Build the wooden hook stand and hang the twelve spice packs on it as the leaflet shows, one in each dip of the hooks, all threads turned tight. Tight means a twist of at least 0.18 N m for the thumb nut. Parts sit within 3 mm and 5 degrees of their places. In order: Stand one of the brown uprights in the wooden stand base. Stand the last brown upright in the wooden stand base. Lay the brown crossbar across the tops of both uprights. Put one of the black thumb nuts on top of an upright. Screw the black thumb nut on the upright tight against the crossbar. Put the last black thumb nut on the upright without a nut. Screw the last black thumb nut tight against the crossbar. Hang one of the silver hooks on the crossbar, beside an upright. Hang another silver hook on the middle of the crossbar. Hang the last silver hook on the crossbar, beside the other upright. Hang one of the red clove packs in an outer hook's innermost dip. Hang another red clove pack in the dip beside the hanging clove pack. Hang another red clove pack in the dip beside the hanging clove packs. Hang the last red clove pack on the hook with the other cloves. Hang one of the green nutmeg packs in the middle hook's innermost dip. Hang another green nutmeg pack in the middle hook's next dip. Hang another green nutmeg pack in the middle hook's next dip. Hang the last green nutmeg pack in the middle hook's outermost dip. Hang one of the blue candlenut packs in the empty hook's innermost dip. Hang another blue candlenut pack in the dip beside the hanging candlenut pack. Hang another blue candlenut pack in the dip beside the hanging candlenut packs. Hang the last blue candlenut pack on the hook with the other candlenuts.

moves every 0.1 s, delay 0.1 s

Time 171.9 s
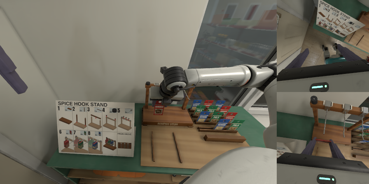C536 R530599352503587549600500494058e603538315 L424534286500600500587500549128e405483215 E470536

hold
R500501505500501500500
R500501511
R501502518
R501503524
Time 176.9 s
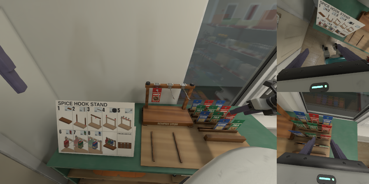C536 R650617350503588548600501494067e627569247 L424533286500600500587500549128e405483215 E470536

R501506504
hold
R500500500
hold
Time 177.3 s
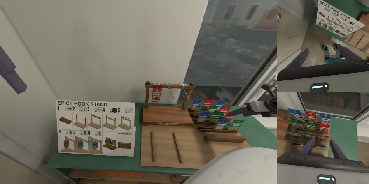C536 R652620352503588548600500493067e627570248 L424533286500600500587500549128e405483215 E470536

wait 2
R500503502
R501508505
R501514508501499500500
R501519511
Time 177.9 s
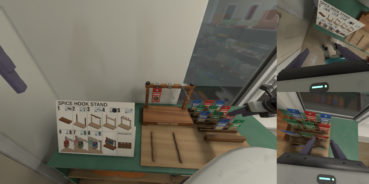C536 R652622353503588548600500493067e627570249 L424533286500600500587500549128e405483216 E470536

R501521512e498507512
R501521512
R501516508
R500509505
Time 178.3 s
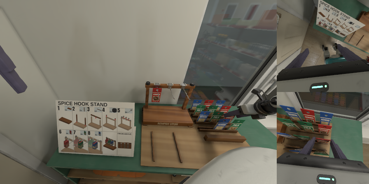C536 R653632358503587549600500494067e626572254 L424533286500600500587500549128e405483215 E470536

hold
hold
R500500500500500500487
R500501500
hold
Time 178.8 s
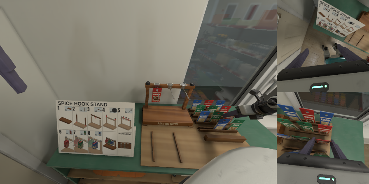C536 R653633359503587549600500494067e626572255 L424533286500600500587500549128e405483215 E470536

R500501500
hold
hold
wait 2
R500494500
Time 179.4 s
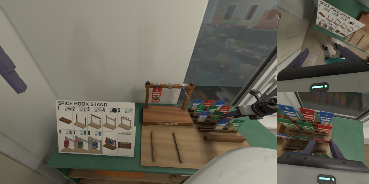C536 R653633359503587549600500494058e626572255 L424533286500600500587500549128e405483216 E470536

R500486500
R500473501e503493501
R500461500e503491501
R500453500e504488503
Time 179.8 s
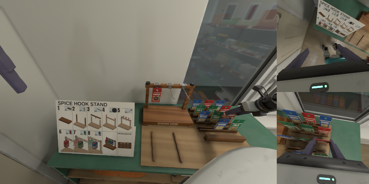C536 R653625359503587549600500494058e627570255 L424533286500600500587500549128e405483215 E470536

R499450501e504487505
R499453500e504487507
R497460500e503488506
R488474498e502494501
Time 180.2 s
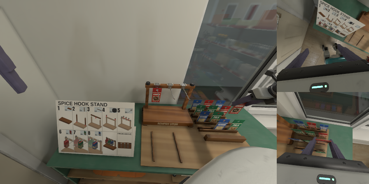C536 R652604359503587549600500494058e629565256 L424534286500600500587500549128e405483215 E470536

R477488496e500501494
R464496493e499504490
R454499492e499504489
R449501491e499504490
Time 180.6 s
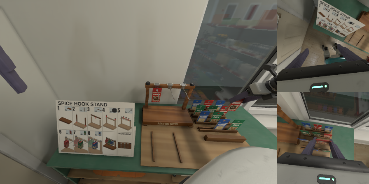C536 R643599358503587549600500494058e629565254 L424533286500600500587500549128e405483215 E470536

R447501490e499503493
R448501490e499501496
R448502490e499500502
R447501491e501498504
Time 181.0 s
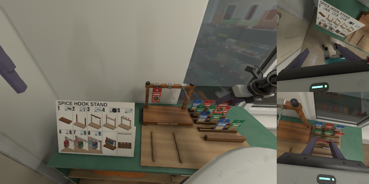C536 R617599353504587549600499494058e628566251 L424534286500600500587500549128e405484216 E470536

R447501491e501497510
R448501492e501495516
R447501494e501491524
R447500496e501489530
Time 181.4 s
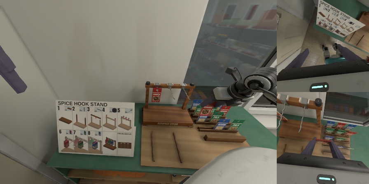C536 R594599350504587549600499494058e629564255 L424533286500600500587500549128e405483216 E470536

R447500498e499486538
R447500500e496481545
R447500501e491477551
R447500502
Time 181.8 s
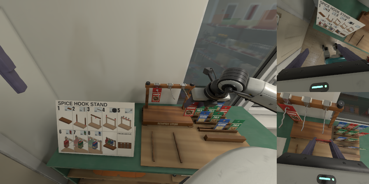C536 R573599349504587549600499494058e629558271 L424533286500600500587500549128e405483216 E470536

R447500503
R447500503
R448500502
R451500502
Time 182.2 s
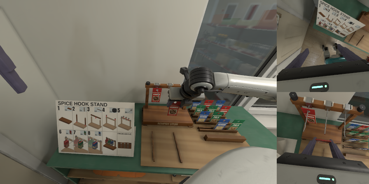C536 R550599351504587549600499494058e620544296 L424533286500600500587500549128e405483215 E470536

R457500502
R469500501
R481500501e483489513
R491499501
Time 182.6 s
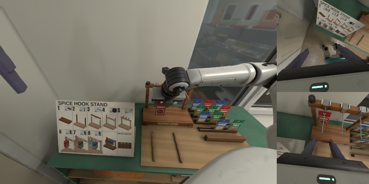C536 R532599351504587549600499494058e604535313 L424534286500600500587500549128e405483215 E470536

R498499500
hold
R500500500
hold
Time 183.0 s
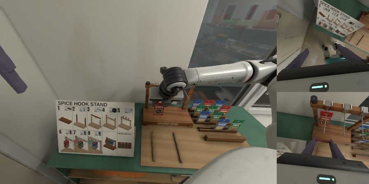C536 R530599352503587549600500494058e602533315 L424533286500600500587500549128e405483215 E470536

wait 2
R501500505
R501501512
R501503521
R501503527
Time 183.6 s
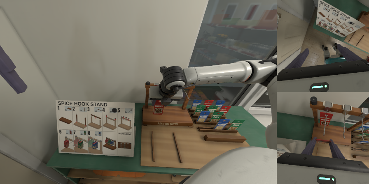C536 R530600354503587549600500494058e602533315 L424533286500600500587500549128e405483216 E470536

R501502532
R502501534
R502500533
R501501528
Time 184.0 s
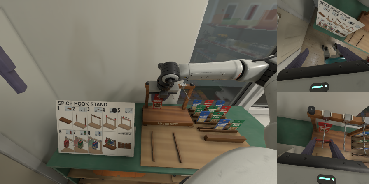C536 R531601368503587548600500494058e601534316 L424534286500600500587500549128e405483215 E470536

R500502519
R500503510501500500510
R501503504500500500509
R501502501500500500500
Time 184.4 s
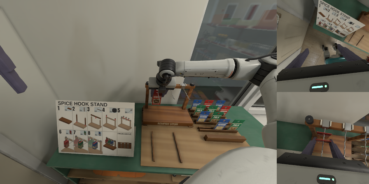C536 R531602376503587549600500494058e599534318 L424534286500600500587500549128e405483215 E470536

hold
hold
hold
hold
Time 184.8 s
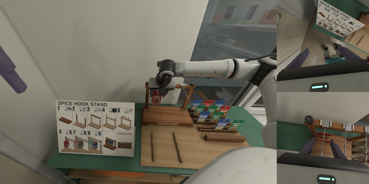C536 R531602377503587549600500494067e599534318 L424533286500600500587500549128e405483215 E470536

hold
R500494498
R499486495e501492498
R499474490
R500465486
